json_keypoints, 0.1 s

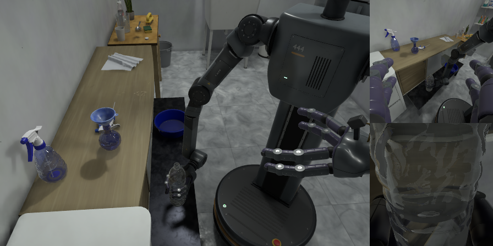R 452 -338 541, 99 12 0, -12 99 0, 22, tips 22 -24 174, 22 17 173, -22 17 173, -22 -16 173. L 457 87 1192, -5 -95 -32, -100 3 8, 151, tips 22 88 176, 22 -88 176, -22 -88 176, -22 88 176. Camera 947 183 1616, -57 -50 -66, -66 75 0
{"right": {"points": [333.1, -352.7, 540.7, 454.7, -358.9, 540.8, 449.7, -317.6, 540.8], "thumb": [21.7, -23.9, 174.3], "index": [22.1, 16.9, 172.6], "middle": [-22.1, 17.3, 172.9], "ring": [-22.1, -16.2, 172.5]}, "left": {"points": [463.3, 200.3, 1230.4, 371.9, 89.2, 1198.3, 542.6, 84.7, 1184.9], "thumb": [22.1, 87.6, 175.9], "index": [22.1, -87.7, 175.8], "middle": [-22.1, -87.7, 175.8], "ring": [-22.1, 87.7, 175.8]}}

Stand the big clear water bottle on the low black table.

{"right": {"points": [333.0, -352.7, 540.3, 453.7, -351.4, 539.3, 450.4, -324.6, 539.4], "thumb": [21.6, -15.0, 172.1], "index": [22.1, 4.6, 169.2], "middle": [-22.1, 5.8, 170.0], "ring": [-22.1, -4.2, 169.4]}, "left": {"points": [463.9, 200.0, 1230.1, 372.5, 88.9, 1198.1, 543.2, 84.4, 1184.6]}}
